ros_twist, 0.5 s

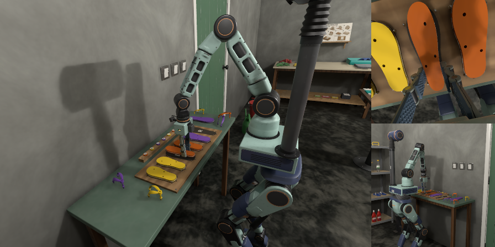R 382 130 41, 0 -3 -100, 2 -100 3, 35. Base. Camera -40 858 612, 44 -78 -44, -88 -47 -6

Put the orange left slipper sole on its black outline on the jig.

twist: {linear: {x: 0.000, y: 0.000, z: -0.032}, angular: {x: -0.01, y: -0.01, z: 0.00}}
gripper: {position: 0.062}
cmd_vel: {linear: {x: 0.000, y: 0.000}, angular: {z: 0.000}}
